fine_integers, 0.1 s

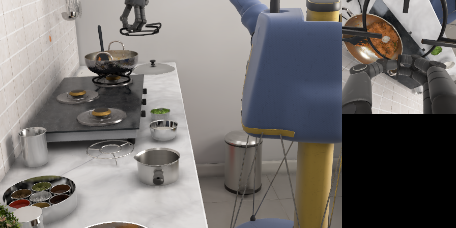R 704 -139 340, 15 21 -97, -84 54 -1, 0, tips 0 -13 158, 15 9 160, -15 9 159. Base. Camera 42 1925 658, 22 -92 -32, -98 -22 -4
70384,-13931,33959,-14033,25469,1622,0,0,-1294,15822,1517,889,15982,-1517,919,15920,0,0,0

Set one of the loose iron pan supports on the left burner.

70608,-7599,34433,-14295,25409,1575,0,0,27,15077,1517,-477,15008,-1517,-90,15480,2,9,-1
